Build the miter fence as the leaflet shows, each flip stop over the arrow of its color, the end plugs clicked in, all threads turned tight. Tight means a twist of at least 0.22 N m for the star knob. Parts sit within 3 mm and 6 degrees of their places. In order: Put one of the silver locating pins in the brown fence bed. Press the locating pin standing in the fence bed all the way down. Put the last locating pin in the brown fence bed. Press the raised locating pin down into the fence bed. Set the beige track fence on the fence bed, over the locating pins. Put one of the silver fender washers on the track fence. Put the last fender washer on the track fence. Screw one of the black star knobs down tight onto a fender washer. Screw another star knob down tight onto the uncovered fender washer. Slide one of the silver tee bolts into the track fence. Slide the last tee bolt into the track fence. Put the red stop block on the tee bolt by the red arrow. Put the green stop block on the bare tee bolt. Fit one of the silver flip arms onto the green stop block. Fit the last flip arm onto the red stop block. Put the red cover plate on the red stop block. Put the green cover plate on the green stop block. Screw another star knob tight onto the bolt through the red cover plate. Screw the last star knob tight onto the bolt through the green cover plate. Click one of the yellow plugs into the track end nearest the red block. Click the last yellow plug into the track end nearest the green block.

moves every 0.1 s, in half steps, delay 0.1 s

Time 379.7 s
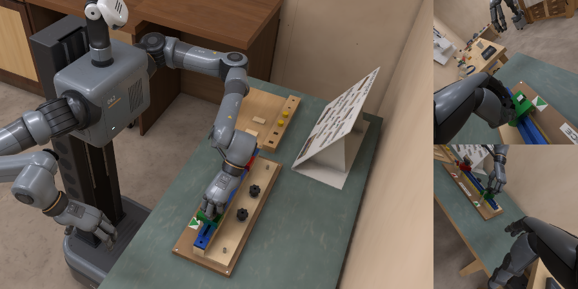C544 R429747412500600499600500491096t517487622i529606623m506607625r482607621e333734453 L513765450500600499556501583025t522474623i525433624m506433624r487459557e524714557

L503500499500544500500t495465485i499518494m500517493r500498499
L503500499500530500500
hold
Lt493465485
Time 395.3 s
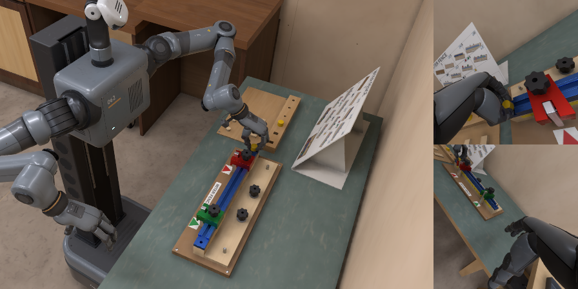C544 R429747412500600499600500491096t517487622i529606623m506607625r482607621e333733453 L548775529504600501401504513014t517468623i525438624m506438625r487458557e515723623

L497518501m500529482
L496522503r500499499
L496528503499500502500
L496534503
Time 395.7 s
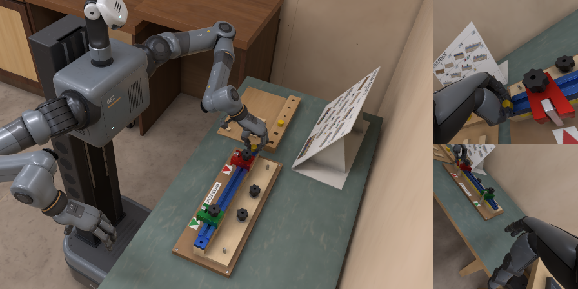C544 R429747412500600499600500491096t517487622i529606623m506607625r482607621e333733453 L548776530506600500401506513013t516467623i525438624m506438625r486457557e515724623

L496534503t509452470m500527485
hold
hold
L499528502
L499520502
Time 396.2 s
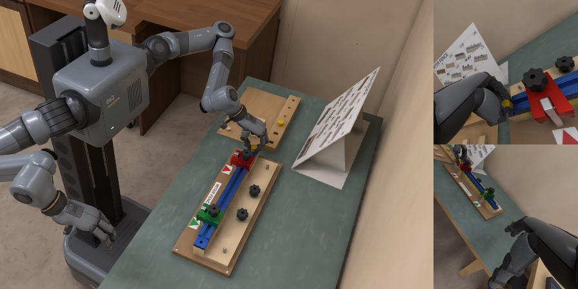C544 R429747413500600499600500491096t517487622i529606623m506607625r482607621e333733453 L548777530507600499401507513013t516467623i525438624m506437625r486457556e515725624

L500514500
L502506501
L503500499501500503500
L503494499
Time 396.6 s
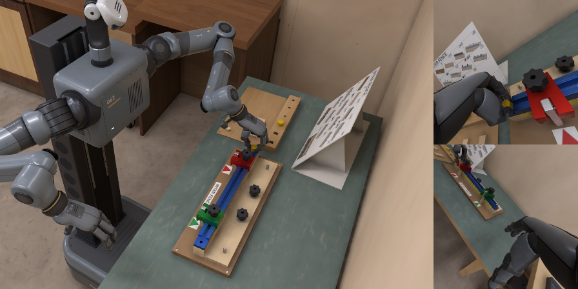C544 R429747412500600499600500491096t517487622i529606623m506607625r482607621e333733453 L548776530505600500401505513013t516467623i525438624m506437625r486457556e515724623

hold
L503494499
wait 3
Lt504472488i499514495m500515493
Lt500499500i500501500m500501500
